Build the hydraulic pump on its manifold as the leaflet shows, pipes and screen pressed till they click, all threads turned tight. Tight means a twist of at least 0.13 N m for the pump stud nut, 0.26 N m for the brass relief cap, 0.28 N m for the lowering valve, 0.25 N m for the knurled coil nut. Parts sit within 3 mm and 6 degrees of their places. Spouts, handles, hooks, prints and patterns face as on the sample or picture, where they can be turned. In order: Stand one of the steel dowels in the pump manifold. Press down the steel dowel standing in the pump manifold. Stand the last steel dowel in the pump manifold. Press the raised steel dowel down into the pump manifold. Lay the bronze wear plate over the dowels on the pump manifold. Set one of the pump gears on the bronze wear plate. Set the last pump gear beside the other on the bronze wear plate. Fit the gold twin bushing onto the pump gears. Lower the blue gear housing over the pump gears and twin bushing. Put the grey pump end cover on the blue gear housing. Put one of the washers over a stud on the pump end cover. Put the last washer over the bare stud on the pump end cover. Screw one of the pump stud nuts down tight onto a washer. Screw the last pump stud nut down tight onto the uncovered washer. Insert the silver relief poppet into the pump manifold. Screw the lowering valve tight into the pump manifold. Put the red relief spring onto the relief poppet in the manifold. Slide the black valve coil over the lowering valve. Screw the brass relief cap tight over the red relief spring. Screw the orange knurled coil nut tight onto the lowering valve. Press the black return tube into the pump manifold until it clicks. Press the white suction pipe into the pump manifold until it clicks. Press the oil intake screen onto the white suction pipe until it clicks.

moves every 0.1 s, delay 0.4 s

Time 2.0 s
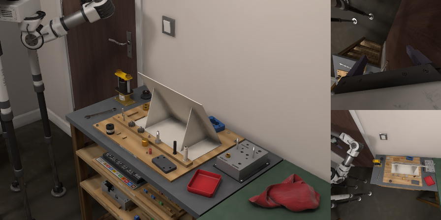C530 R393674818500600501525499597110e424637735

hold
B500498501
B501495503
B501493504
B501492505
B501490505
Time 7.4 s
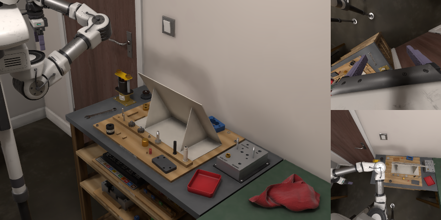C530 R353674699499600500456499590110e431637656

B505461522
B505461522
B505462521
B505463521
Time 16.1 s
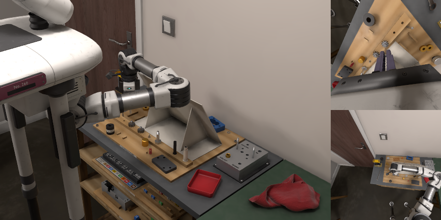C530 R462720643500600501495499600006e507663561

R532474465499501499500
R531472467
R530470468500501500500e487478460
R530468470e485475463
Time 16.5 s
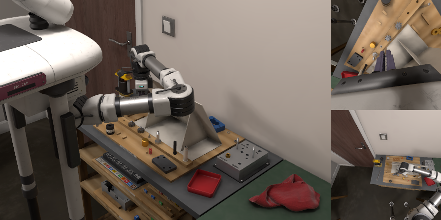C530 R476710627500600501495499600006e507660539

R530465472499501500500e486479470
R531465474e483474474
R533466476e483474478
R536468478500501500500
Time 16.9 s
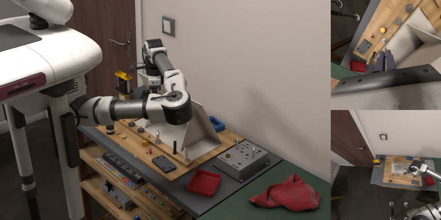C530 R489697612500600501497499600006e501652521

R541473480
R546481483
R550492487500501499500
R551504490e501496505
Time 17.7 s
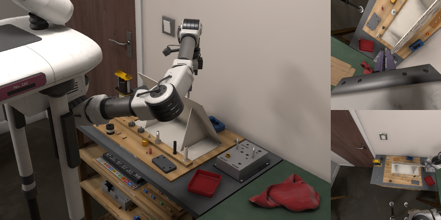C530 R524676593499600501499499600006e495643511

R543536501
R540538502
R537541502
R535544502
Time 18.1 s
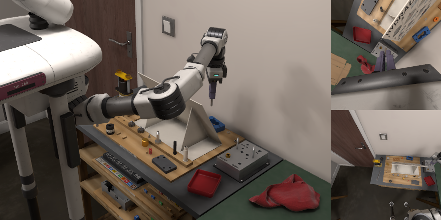C530 R545686591500600500499500600006e498646517

R531546503
R527548504
R521547504
R514543503
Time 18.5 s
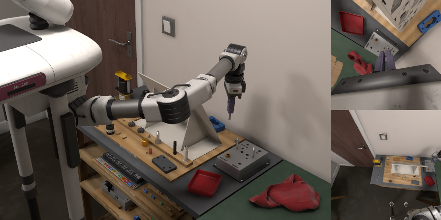C530 R562702591500600500499500600006e503656524

R507533502
R503520501
R500509501
R500503501
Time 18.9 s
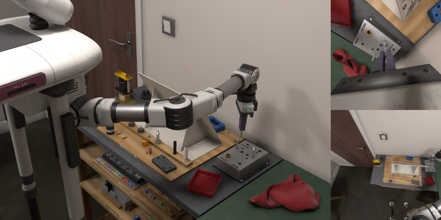C530 R572722591500600500499500600006e506666530

hold
hold
hold
hold
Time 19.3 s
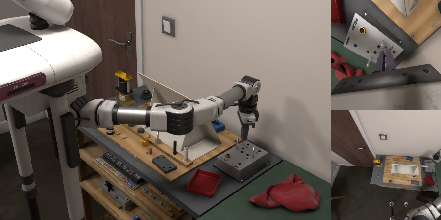C530 R574730592500600500499500600006e506668531

hold
R500501499
R500502499
R500504499
R500505499
R500505499
R500505500
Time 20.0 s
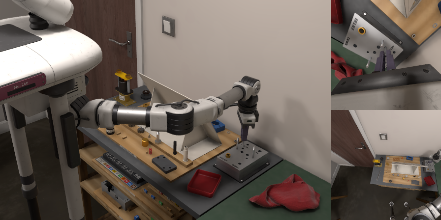C530 R574730591500600500499500600006e506669531

R500505500
R500505500
R500507500501500501500
R500509500
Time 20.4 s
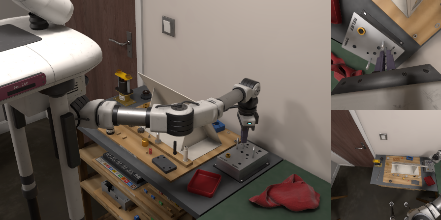C530 R574732591500600500499500600006e506670531

R500511500
R500513500
R500514500
R501501500500500500500
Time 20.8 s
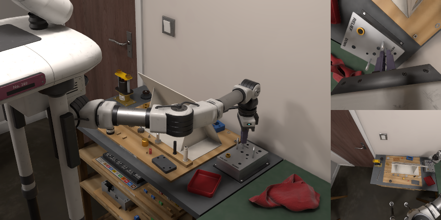C530 R574733591500600501499499600006e506670531

hold
hold
hold
hold
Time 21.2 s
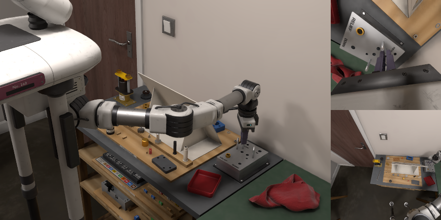C530 R574734591500600501499499600006e506671530

hold
R500501500499500500510
R500501500499500500507
hold
hold
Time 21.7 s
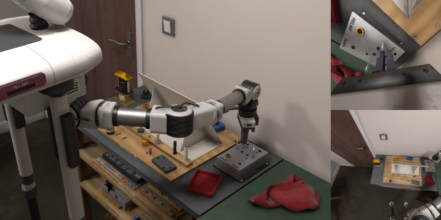C530 R574734591500600501499499600006e506671530

hold
hold
hold
hold
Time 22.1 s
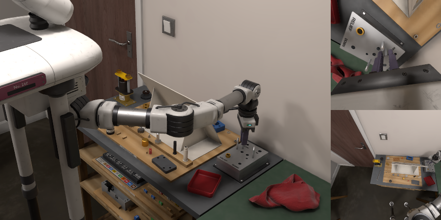C530 R574734591500600500499500600016e506671531

hold
R500495500
R500490500
R500487498
R500488495
R500494493
R500500493
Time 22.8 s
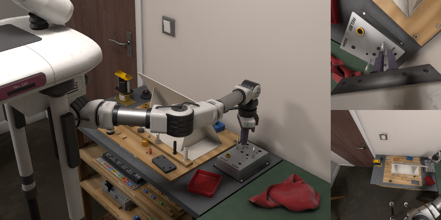C530 R574732591500600500499500600013e506669531

R500505496
R501508498
R500510500
R500510500
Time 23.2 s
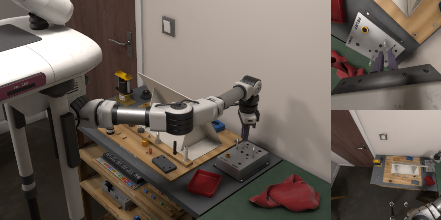C530 R574728589500600500499500600013e506668529

R500515500
R500519500
R500523499
R500525499
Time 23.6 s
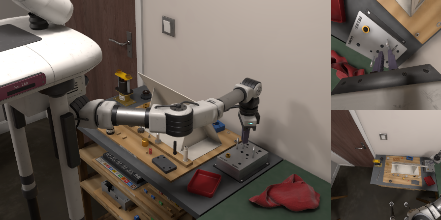C530 R574730588501600501499499600013e506669528

R500526499
R499525499
R499526499
hold
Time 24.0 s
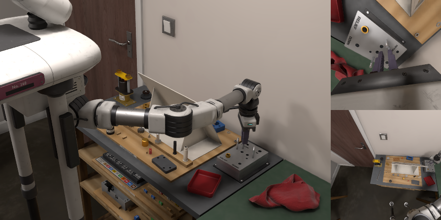C530 R574732588501600502499498600013e506670528

hold
R499518499
R499508499
R496491500
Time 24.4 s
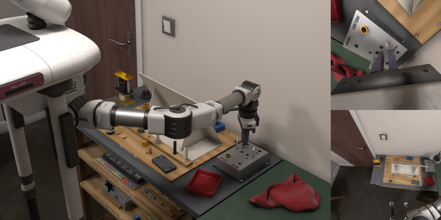C530 R574732588502600503499497600013e505671528

R492472501498500501507
R484455503
R476452505
R471457507
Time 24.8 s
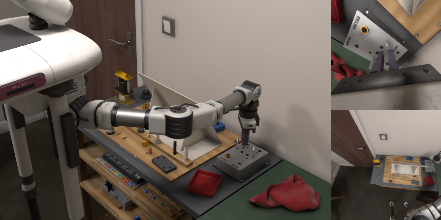C530 R573732588500600501499499600013e505669528

R468460508
R464462508500499500500
R462464509
R460467511
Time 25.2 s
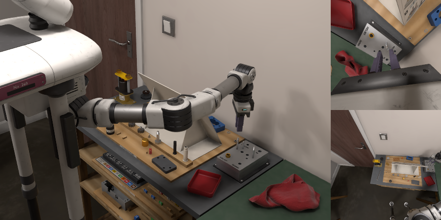C530 R564712591500600501499499600020e503659523

R458470513
R456474513500499501500
R454478514
R453483516
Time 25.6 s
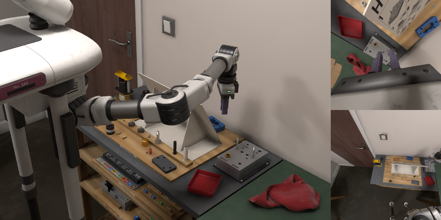C530 R548696595501600501498499600020e500650518

R452489517
R451495519
R451501520500499501500
R452507521
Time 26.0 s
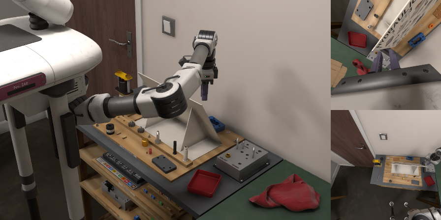C530 R528686602501600501497499600020e497643517

R453511522
R455515523
R456518523
R457520524
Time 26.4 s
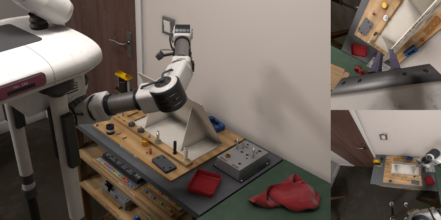C530 R507686610500600501496499600020e498640521

R459522525500499500500
R461524526
R462525527
R464525529501499501500
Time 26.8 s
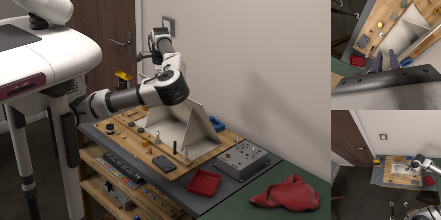C530 R487693621500600501496499600020e500640531

R466525531
R467524533
R469523536
R472523538
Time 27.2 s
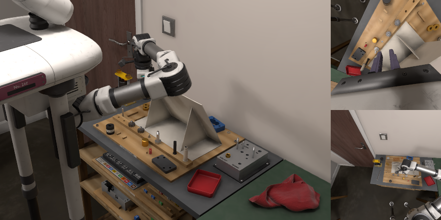C530 R471704633500600501495499600020e503641548

R475523540
R478523542500499500500
R481524541
R486527536
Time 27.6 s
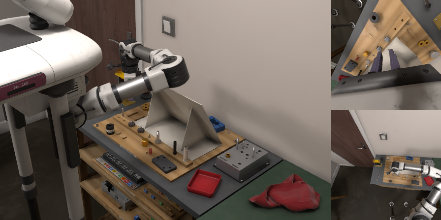C530 R457714649500600501494499600020e501645570

R491529528
R495524517
R499516507
R500507501
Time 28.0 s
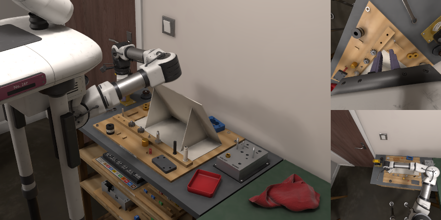C530 R449726666500600500493500600020e495652590

R500502500
hold
hold
hold
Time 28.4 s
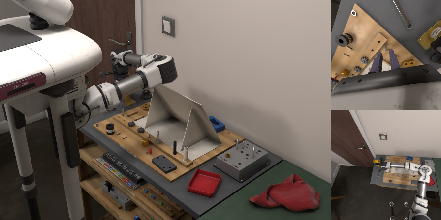C530 R447733671500600500493500600020e494656595

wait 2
R500505500
R501511500
R501517501
R500518500
R499514500
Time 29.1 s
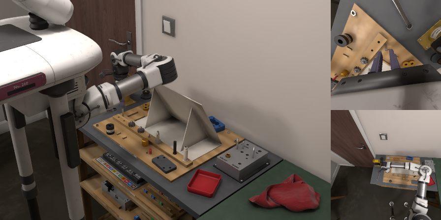C530 R447734671500600500493500600020e494656595

R500509500
R501505500
hold
hold
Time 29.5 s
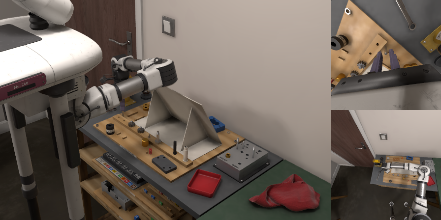C530 R447741671500600500493500600020e494660596

R500499500500500501480
hold
hold
hold
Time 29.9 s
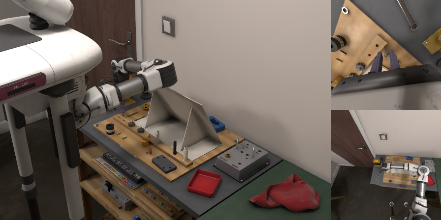C530 R448742671500600500493500600020e494661596

hold
hold
hold
hold
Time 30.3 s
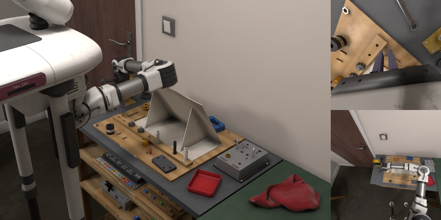C530 R448742671499600500493500600007e494661596

R500494499
R500487497
R504478488
R508472477
R512472466
R516475458500499500500
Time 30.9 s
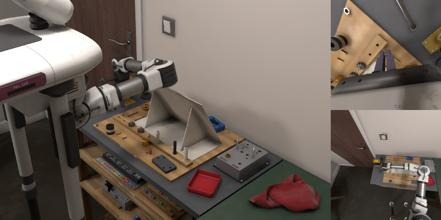C530 R448739670499600500493500600006e494659595

R519479455
R522482455
R524484455
R526485456
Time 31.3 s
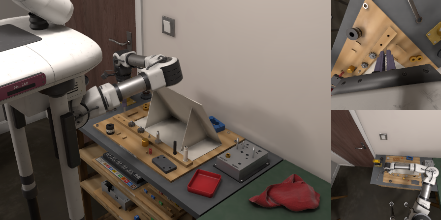C530 R452728657499600501493499600006e500651580

R528486457
R530487458
R532487460
R534487461
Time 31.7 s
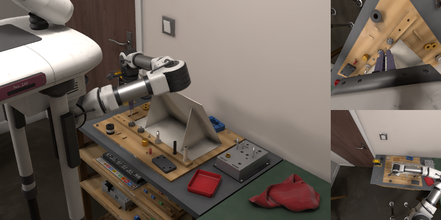C530 R463720637499600502492498600006e504646557

R536488463500500499500
R537489464
R539489465
R540490466499500500500
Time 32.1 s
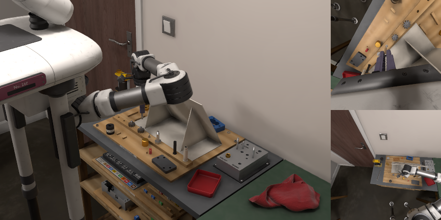C530 R477714619499600502492498600006e502644532

R541491469
R542492470
R544494471
R545495472e490502482
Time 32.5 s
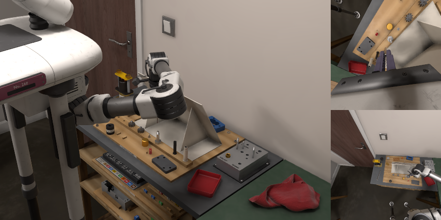C530 R494709603500600502492498600006e496645512

R546497474e493502488
R547499475
R549502478
R550504481500499499500
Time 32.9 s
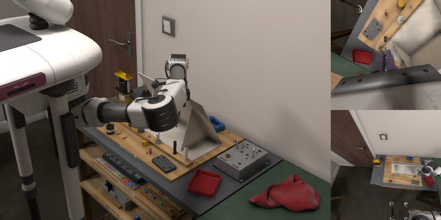C530 R513706590500600501492499600006e491647501

R550508484
R550511487
R550515491
R550519494
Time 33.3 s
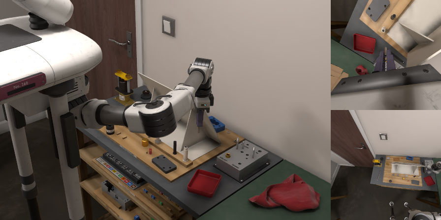C530 R534707579500600501492499600006e490651499

R549523497
R546526500
R539529502
R531530503
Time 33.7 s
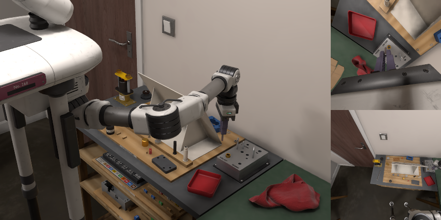C530 R556713574499600501491499600006e496656506

R520524504
R509517503
R503508502
hold
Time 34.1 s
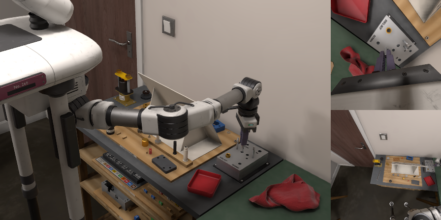C530 R573726574500600501491499600006e502664517

hold
hold
hold
hold
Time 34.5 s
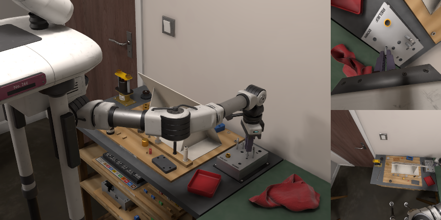C530 R575730574500600500491500600006e503666519

hold
R500501501
R500503501
R500505501
R500505500
R500505500
R500505500
R500506500
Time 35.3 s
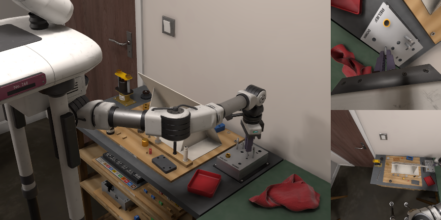C530 R575731575500600500491500600006e503667519

R500508500
R500510500
R500513500
R500515500
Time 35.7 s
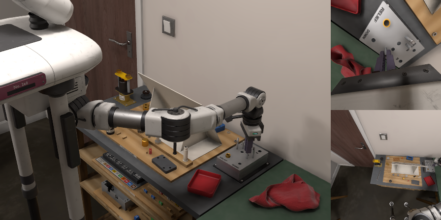C530 R575733575501600500492500600006e503668520

R501501500
hold
hold
hold
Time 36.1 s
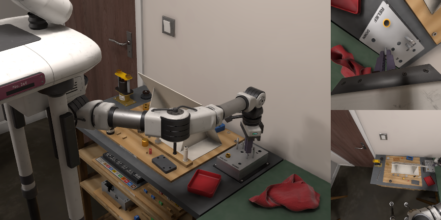C530 R575733575501600501492499600006e503668520

hold
hold
R500500500500501500510
R500500500500501500507
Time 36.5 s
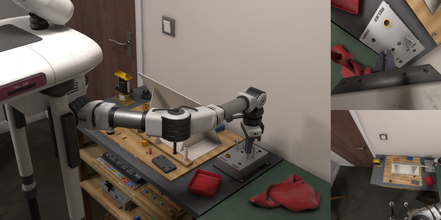C530 R575733575500600500491500600006e503668520

R500500500500500500500
hold
hold
hold
